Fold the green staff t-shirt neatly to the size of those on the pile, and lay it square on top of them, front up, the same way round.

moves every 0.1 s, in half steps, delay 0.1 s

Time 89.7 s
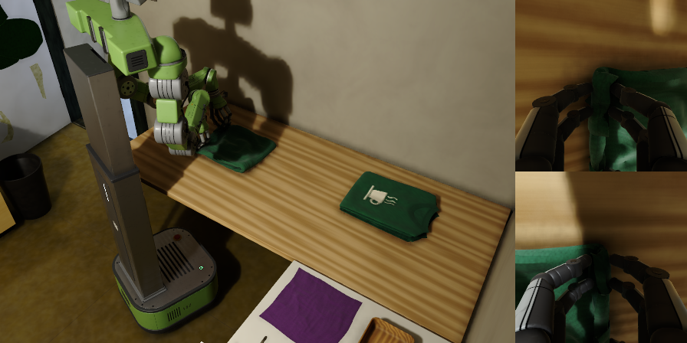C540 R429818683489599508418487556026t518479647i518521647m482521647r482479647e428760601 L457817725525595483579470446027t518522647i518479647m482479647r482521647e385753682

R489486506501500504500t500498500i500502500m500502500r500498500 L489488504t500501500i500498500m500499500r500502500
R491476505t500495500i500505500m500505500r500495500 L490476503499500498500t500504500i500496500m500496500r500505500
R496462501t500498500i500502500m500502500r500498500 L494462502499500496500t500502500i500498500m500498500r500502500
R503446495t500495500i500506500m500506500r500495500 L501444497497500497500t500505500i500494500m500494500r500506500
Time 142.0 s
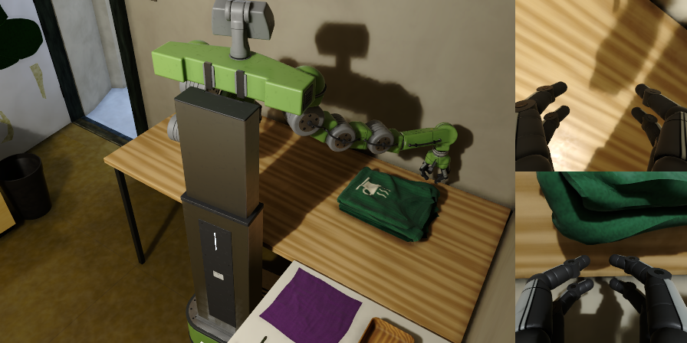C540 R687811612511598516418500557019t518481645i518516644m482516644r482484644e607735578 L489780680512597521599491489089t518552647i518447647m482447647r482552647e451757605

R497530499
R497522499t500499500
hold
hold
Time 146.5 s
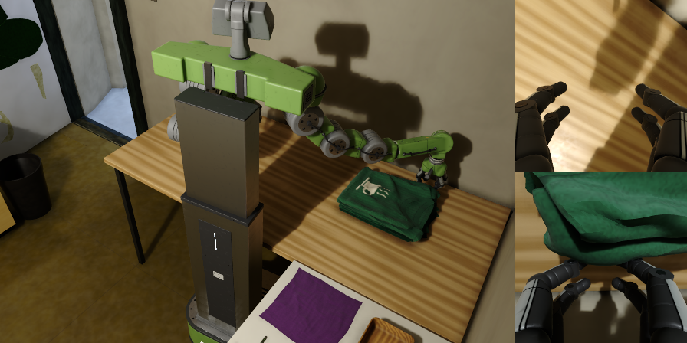C540 R683815607511598516418500557030t518477646i518523647m482523647r482477647e602744574 L489780680512597521599491489089t518552647i518447647m482447647r482552647e451757606

R502460508
R499448504t500497500i500503500m500503500r500497500
R496444501
R491448497t500498500i500503500m500503500r500497500
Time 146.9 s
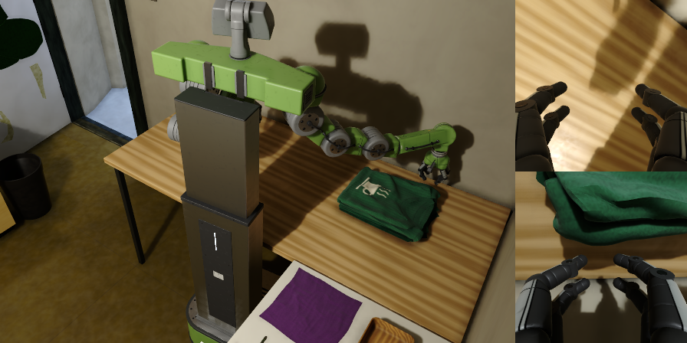C540 R684808609512598516418500557033t518475646i518524647m482524647r482476647e603741575 L489780679512597521599491489089t518552647i518447647m482447647r482552647e451757605

R487448492498500501500t500497500i500503500m500503500r500497500
R483450485i500503500m500503500
R477454480499500503500t500497500i500503500m500503500r500497500
R476458478497500503500i500503500m500503500
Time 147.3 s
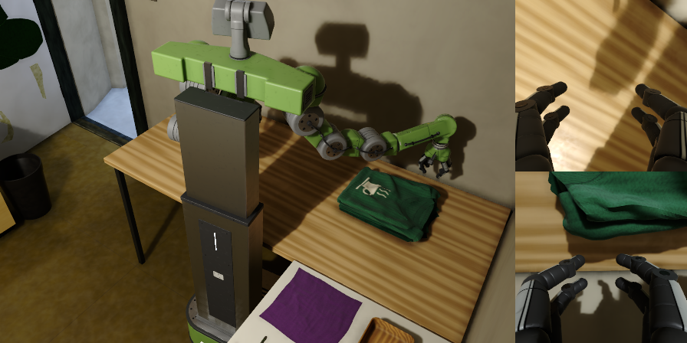C540 R682796607511598516418501557040t518472646i518528647m482528647r482472647e601741575 L489780680512597521599491489089t518552647i518447647m482447647r482552647e451757606

R474462477t500497500i500503500m500503500r500497500
R474466477497500503500
R473472473497500503500t500497500i500503500m500503500r500497500
R473474473495498504500r500497500
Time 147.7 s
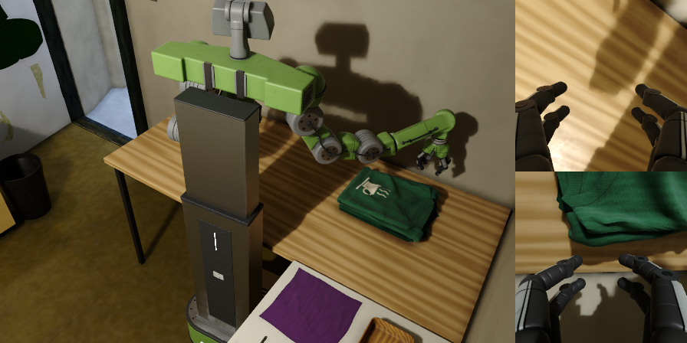C540 R677789602510599514418500557046t518469646i518531647m482531647r482469647e598742573 L489780679512597521599491489089t518552647i518447647m482447647r482552647e451757606

R470476472495498504500t500498500i500503500m500503500
R472478471495500504500t500498500i500503500r500497500
R472482471495500504500m500502500
R473486473497500503500t500498500m500502500
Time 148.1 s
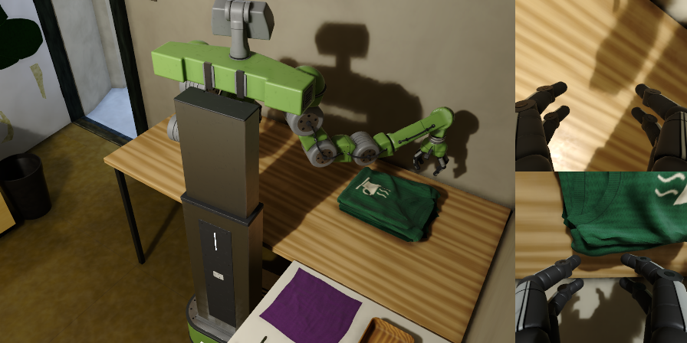C540 R671785596508599511418501557052t518466646i518534647m482534647r482466647e594743570 L489780679512597521599491489089t518552647i518447647m482447647r482552647e451757606

R476490476497500503500
R479490479497500503500
R486494488
hold
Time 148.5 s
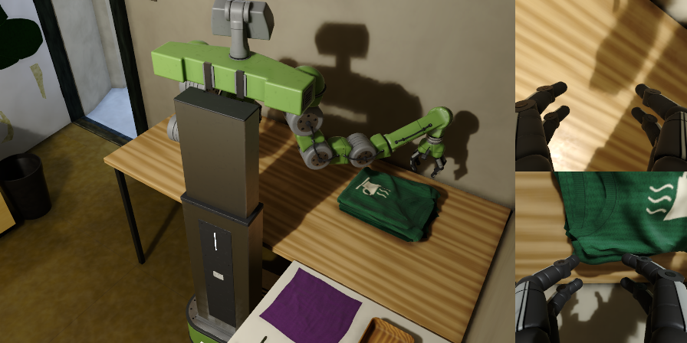C540 R667783592506599509417500556054t518465646i518535647m482535647r482465647e591743568 L489780679512597521599491489089t518552647i518447647m482447647r482552647e451757606

R497498499e501482502
hold
R497498497
R488498483498500501500
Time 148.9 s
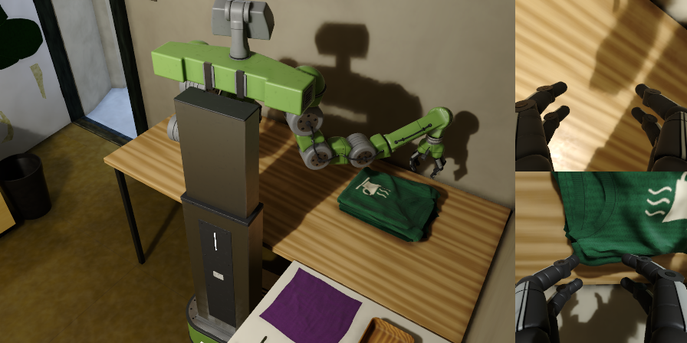C540 R666783591506599509417500556054t518465646i518535647m482535647r482465647e591743568 L489780680512597521599491489089t518552647i518447647m482447647r482552647e451757606

R480498469496500501500i500499500m500499500r500501500
R472498457497500503500t500501500
R468498451497500503500t500502500m500498500
R466500446495500504500t500504500i500494499m500494499r500506499
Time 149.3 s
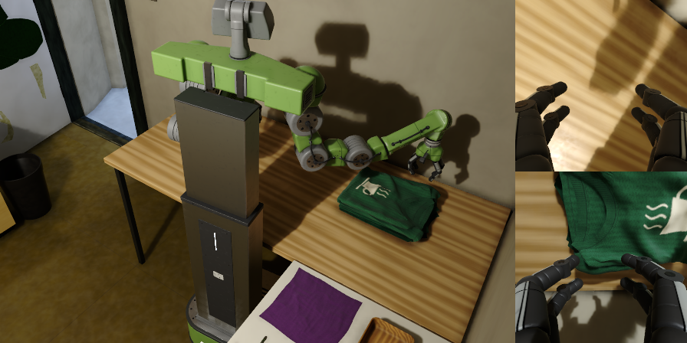C540 R662783584505600507417500556053t518465646i518534647m482535647r482466647e588744566 L489780679512597521599491489089t518552647i518447647m482447647r482552647e451757606

R464502440495500504500t500502500i500498500m500498500r500502500
R461504437495500504500t500503499i500495499m500495499r500506499
R460504433495500504500t500500501i500500501m500500501r500501500
R459504431495500504500t500504500i500494499m500495499r500505499
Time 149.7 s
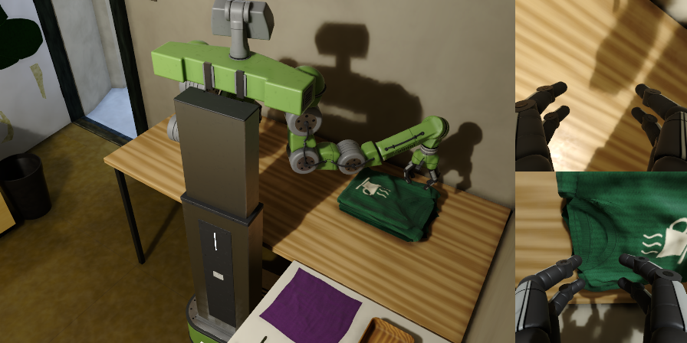C540 R655784572503600504417500557046t518469646i518530646m482530646r482470646e582745561 L489780679512597521599491489089t518552647i518447647m482447647r482552647e452757606

R459506431495500504500t500502500i500499500m500500501r500500501
R457508432495500504500t500503499i500495499m500495499r500504499
R459510431495500504500t500500501i500501500m500500501r500499500
R460514433495500504500t500503500i500495499m500495499r500505499
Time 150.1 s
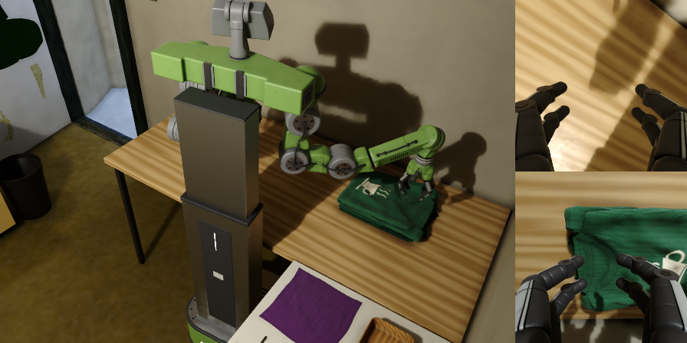C540 R647785559501600501417500556041t518471646i518528646m482529646r482472646e574746556 L489780679512597521599491489089t518552647i518447647m482447647r482552647e452757606

R463518434495500504500t500502501i500500501m500500501r500500501
R464520438t500503499i500496500m500495499r500504500
R467522441497500503500t500501500i500501501m500500501r500499501
R469524447r500500501
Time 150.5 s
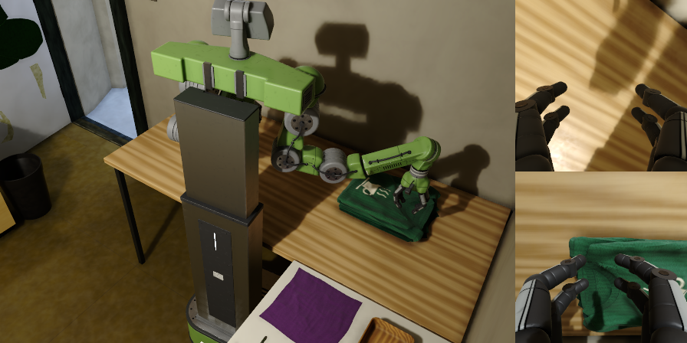C540 R639790544499600498417500556035t518474646i518525646m482525646r482475646e567748552 L489780680512597521599491489089t518552647i518447647m482447647r482552647e452757606

R472524450496500501500i500500501m500500501r500500501
R474520458496500501500t500501500r500501500
R479516467i500499500m500499500
R487510479m500500499
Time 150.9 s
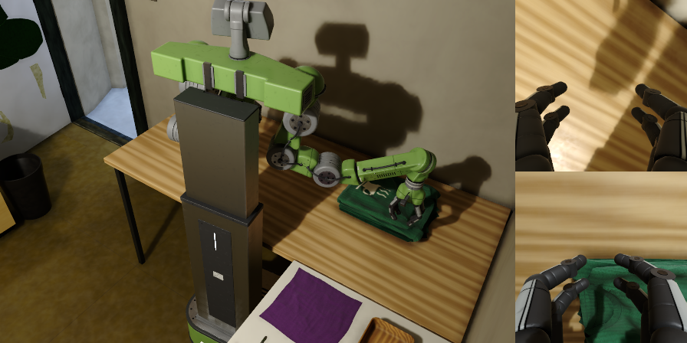C540 R633794534497600496418500557035t518474647i518525647m482525647r482475647e562751550 L489780679512597521599491489089t518552647i518447647m482447647r482552647e452757606

hold
hold
hold
hold
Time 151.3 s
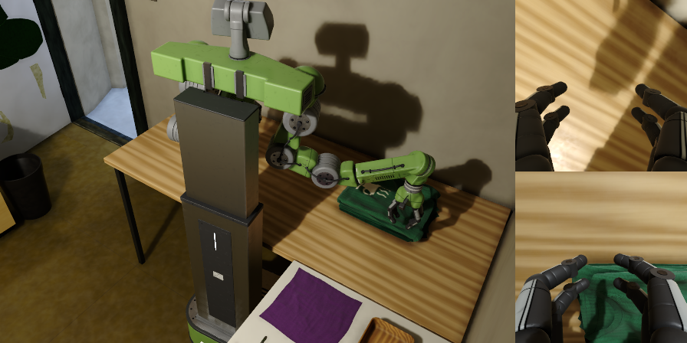C540 R632795533497600496418500557034t518475647i518525647m482525646r482475647e561752550 L489780679512597521599491489089t518552647i518447647m482447647r482552647e452757606

hold
R500500500
hold
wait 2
R498510492498500501500t500502500i500496499m500497500r500504499
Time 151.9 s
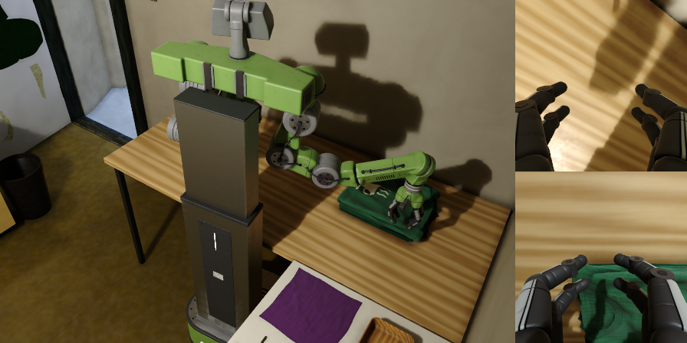C540 R633795533497600496418500557034t518475647i518525647m482525646r482475647e561752550 L489780679512597521599491489089t518552647i518447647m482447647r482552647e452757606

R498524488t500506498i500491497m500492498r500509497
R500534485497500503500t500501500i500498500m500499500r500502500
R500540485497500503500t500500501i500502501r500498501
R500544485496500501500t500498501m500503501
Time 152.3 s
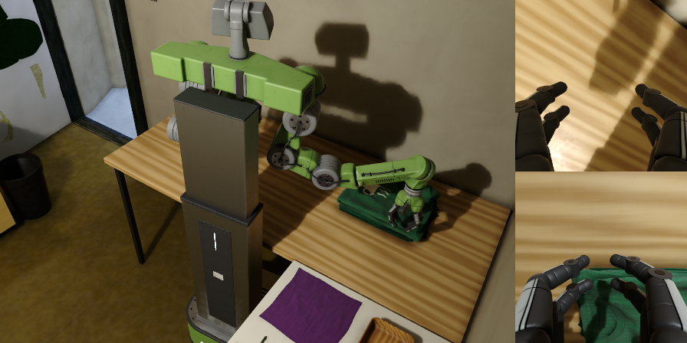C540 R633799531496600495418500557025t518478646i518520645m482521645r482480645e562754550 L489780679512597521599491489089t518552647i518447647m482447647r482552647e452757606

R501548489496500501500
R500546494
R501544496
R499538498
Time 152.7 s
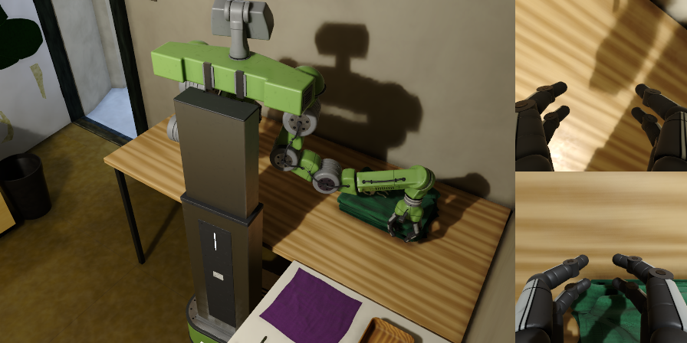C540 R633810529494600492417499556030t518476647i518523647m482523646r482477647e562758549 L489780679512597521599491489089t518552647i518447647m482447647r482552647e452757606

R500530500
R501518502
R502506506
R503498510
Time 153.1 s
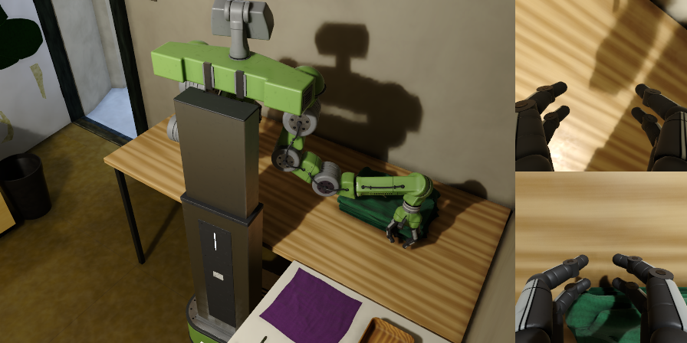C540 R634817528494600492418500557030t518476647i518523647m482523646r482477647e562761549 L489780679512597521599491489089t518552647i518447647m482447647r482552647e452757606

R506496511
R508498512
R506498513
R507498515
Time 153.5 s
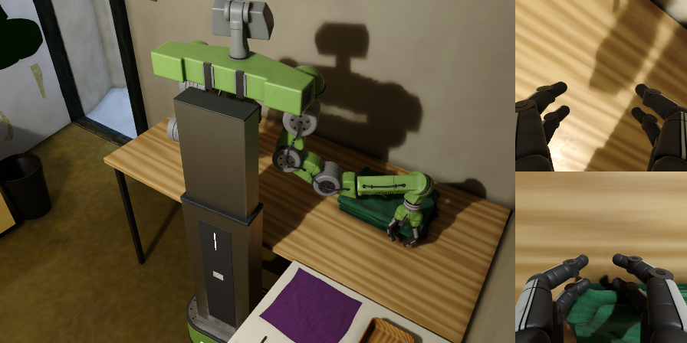C540 R635817531494600492418500557030t518476647i518523647m482523646r482477647e563761550 L489780679512597521599491489089t518552647i518447647m482447647r482552647e452757606

R509498514
R509498514
R506498513
R506498513
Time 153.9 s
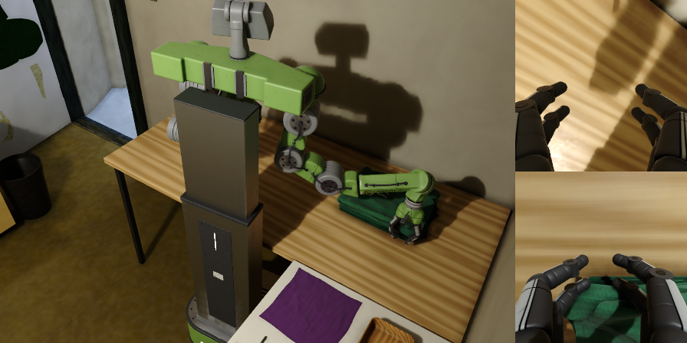C540 R637817534494600492418500557030t518476647i518523647m482523646r482477647e565761550 L489780679512597521599491489089t518552647i518447647m482447647r482552647e452757606

R506498511
R505498509
R504498507
R502498506
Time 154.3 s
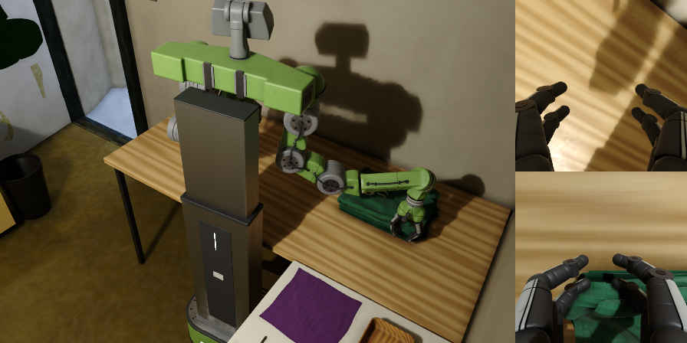C540 R639817536494600492417500556030t518476647i518523647m482523646r482477647e566760551 L489780679512597521599491489089t518552647i518447647m482447647r482552647e452757606

hold
hold
Rm500500501
R497498497
R490498488
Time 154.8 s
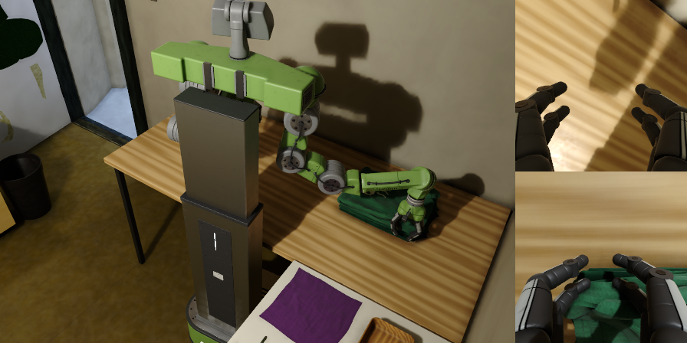C540 R639817537494600492417500556030t518476647i518523647m482523646r482477647e567760551 L489780679512597521599491489089t518552647i518447647m482447647r482552647e452757606

R485498480
R482496476
R484492476i500501500m500501499
R483490480
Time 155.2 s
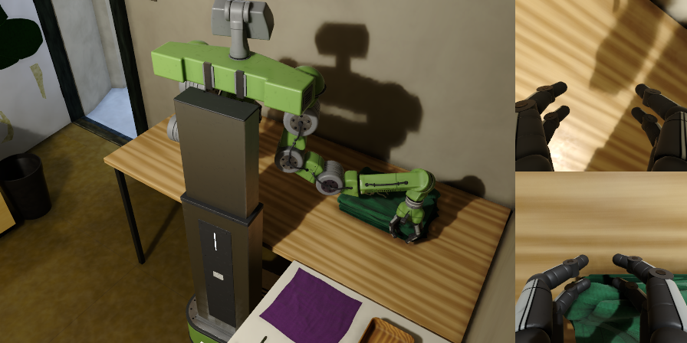C540 R637816534494600492417500556030t518476647i518523647m482523647r482477647e565761550 L489780679512597521599491489089t518552647i518447647m482447647r482552647e452757606

R486484483t500498500i500503500m500503500r500497500
R488472487t500496500i500504500m500504500r500496500
R489460491502500499500t500497500i500502500m500502500r500497500
R488454495501500497500t500494500i500506500m500506500r500493500
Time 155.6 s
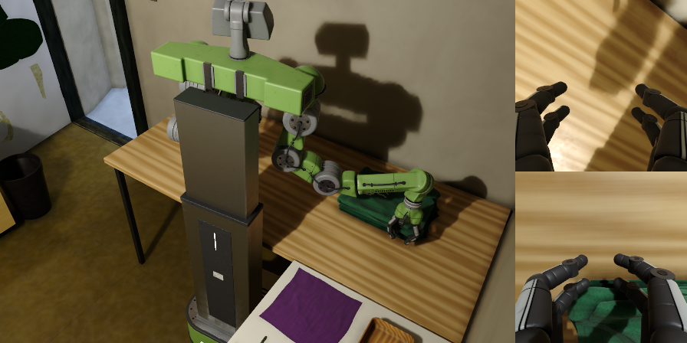C540 R634813530495600492417500556035t518475647i518525647m482525647r482475647e563760550 L489780679512597521599491489089t518552647i518447647m482447647r482552647e452757606

R487452500501500497500t500498500i500503500m500502500r500497500
R487452506501500496500t500493500i500507500m500507500r500493500
R485454511500500494500t500498500i500502500m500503500r500498500
R480456515500500492500t500493500i500507500m500508500r500493500
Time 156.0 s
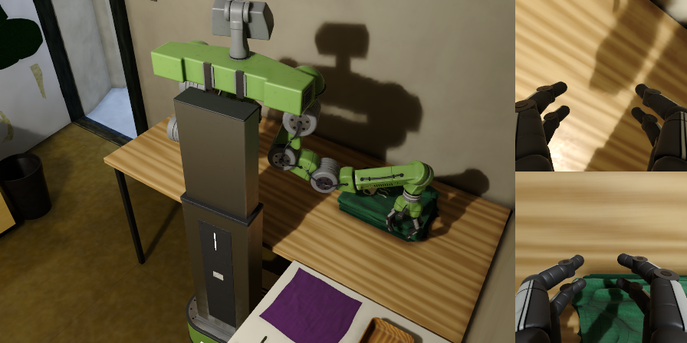C540 R632803530497600493417502556044t518470647i518530647m482530647r482470647e560757550 L489780679512597521599491489089t518552647i518447647m482447647r482552647e452757606

R476456518498500488500t500498500i500503500m500503500r500498500
R475458520498500488500t500493500i500507500m500507500r500493500
R473460521499498490500t500498500i500502500m500502500r500498500
R475464520499498490500t500493500i500507500m500507500r500493500
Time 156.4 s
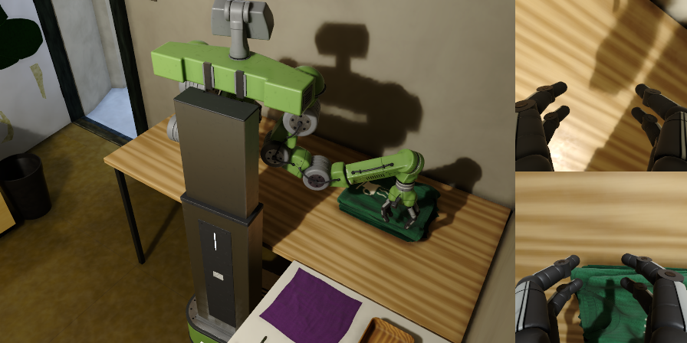C540 R628794534505600492418509556055t518464647i518535647m482536647r482465647e553756552 L489780679512597521599491489089t518552647i518447647m482447647r482552647e452757606

R475468520500500492500t500498500i500503500m500502500r500497500
R474472523500500492500t500493500i500508500m500507500r500492500
R472474525500500492500t500498500i500503500m500503500r500497500
R472474525500500494500t500493500i500507500m500508500r500493500
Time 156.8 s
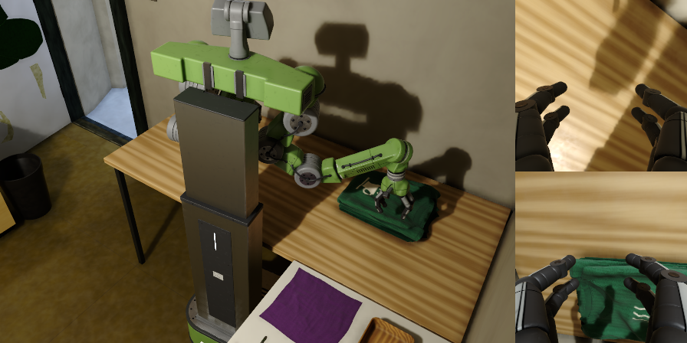C540 R623787539513599491418515556066t518459647i518541647m482541647r482459647e545755554 L489780679512597521599491489089t518552647i518447647m482447647r482552647e452757606

R470476526500500494500t500498500i500502500m500503500r500498500e461482504 Le500502500
R470480524498500494500t500493500i500507500m500507500r500493500
R470482526501500496500t500498500i500503500m500503500r500497500
R472484525501500496500t500493500i500508500m500508500r500492500
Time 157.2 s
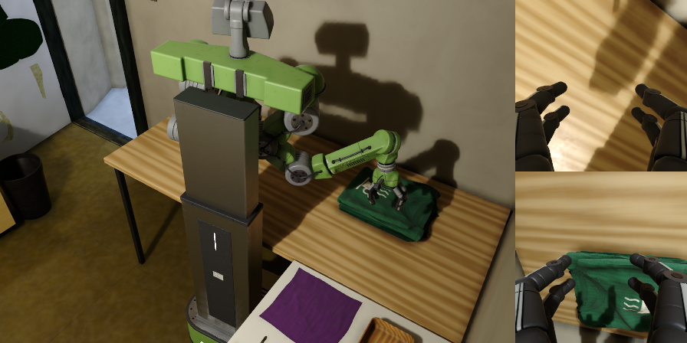C540 R618782544518598490419520555077t518453647i518546647m482547647r482454647e537753555 L489780679512597521599491489089t518552647i518447647m482447647r482552647e452757606

R474484525501500496500t500498500i500503500m500503500r500497500
R474488523501500496500t500493500i500507500m500507500r500493500
R477490520t500489500i500511500m500510500r500489500
R485494511499500498500t500487500i500513500m500513500r500487500e491508499
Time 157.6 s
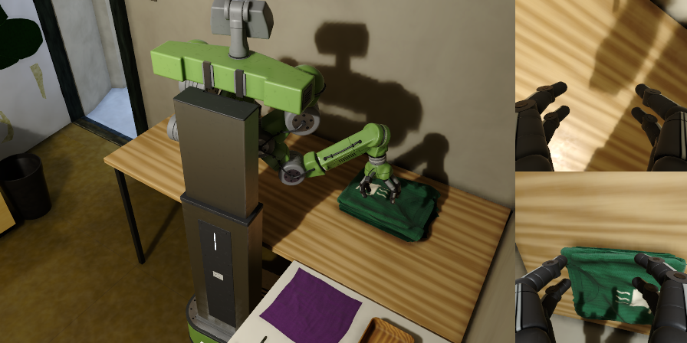C540 R612779550522597490420523556089t518448647i518552647m482553647r482448647e530753555 L489780680512597521599491489089t518552647i518447647m482447647r482552647e452757606

R495498504e502512499
R499500503t500501499i500499499m500499499r500501499e506516500 Le501500502
R492496507t500498499i500502499m500502499r500498499e497506499
R487496511499500498500t500497500i500503500m500503500r500497500e491504497 Le500498500
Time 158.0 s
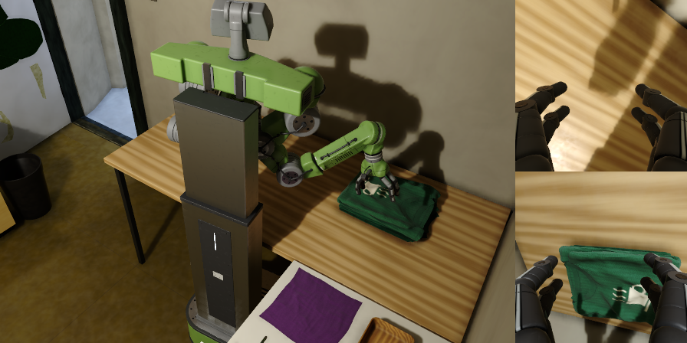C540 R610778552523597490420524556111t518436647i518564647m482564647r482436647e529755555 L489780680512597521599490489089t518552647i518447647m482447647r482552647e452757606

R488496508i500505500m500505500r500495500
hold
hold
hold
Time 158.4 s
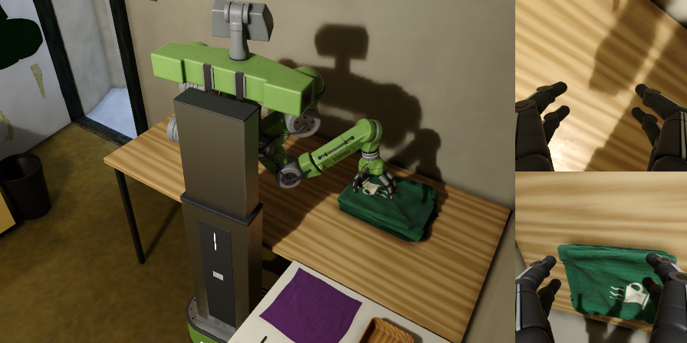C540 R609778554524597490421525555118t518433647i518567647m482567647r482433647e528756554 L489780679512597521599491489089t518552647i518447647m482447647r482552647e452757606

hold
hold
R500502500
hold
hold
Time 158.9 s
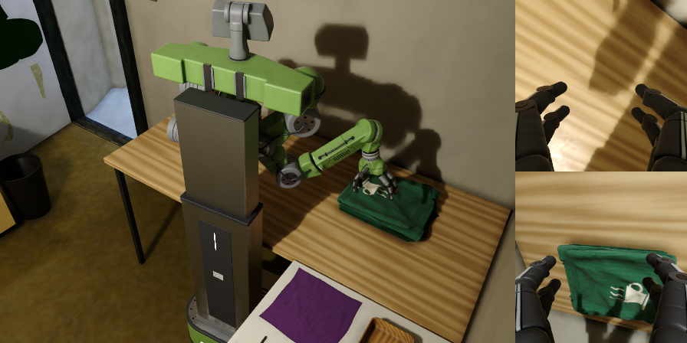C540 R609778554523597490421525555118t518433647i518567647m482567647r482433647e528756554 L489780680512597521599491489089t518552647i518447647m482447647r482552647e452757606

hold
hold
hold
hold
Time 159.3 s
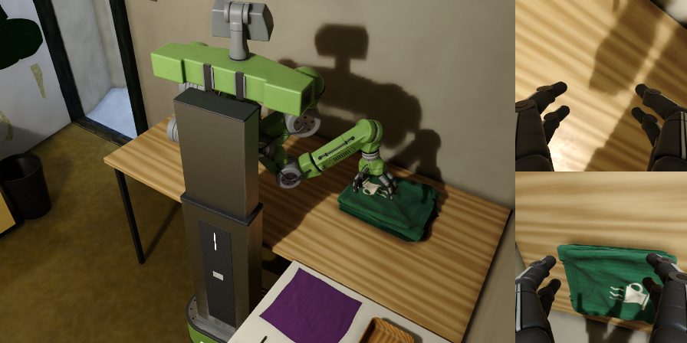C540 R609778554523597490421525555118t518433647i518567647m482567647r482433647e528756554 L489780680512597521599491489089t518552647i518447647m482447647r482552647e452757606

hold
hold
hold
hold
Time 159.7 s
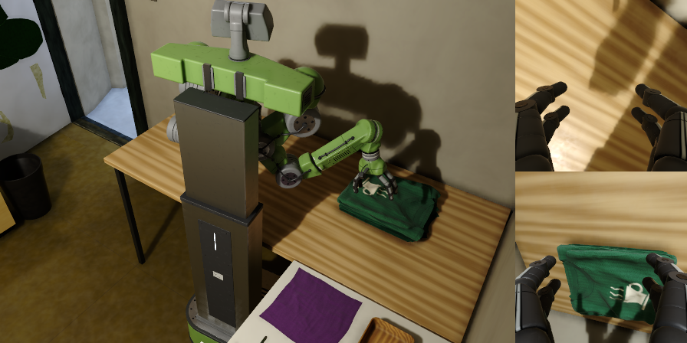C540 R609778554523597490421525555118t518433647i518567647m482567647r482433647e528756554 L489780680512597521599491489089t518552647i518447647m482447647r482552647e452757606

done
